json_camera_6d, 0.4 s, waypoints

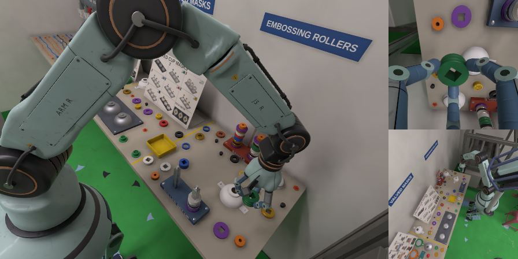R 174 197 576, -10 76 64, -26 -64 72, 40, tips 0 -29 146, 25 14 147, -23 14 147. Base. Camera 678, 11 -76 -65
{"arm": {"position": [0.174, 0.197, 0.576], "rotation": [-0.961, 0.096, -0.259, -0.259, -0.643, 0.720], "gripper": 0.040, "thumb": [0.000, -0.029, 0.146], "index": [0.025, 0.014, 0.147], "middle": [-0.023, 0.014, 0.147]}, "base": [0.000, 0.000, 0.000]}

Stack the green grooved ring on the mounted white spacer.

{"arm": {"position": [0.043, 0.154, 0.585], "rotation": [-0.735, 0.376, -0.564, -0.669, -0.537, 0.514], "gripper": 0.025, "thumb": [0.000, -0.016, 0.142], "index": [0.009, 0.005, 0.140], "middle": [-0.007, 0.004, 0.138]}, "base": [0.000, 0.000, 0.000]}
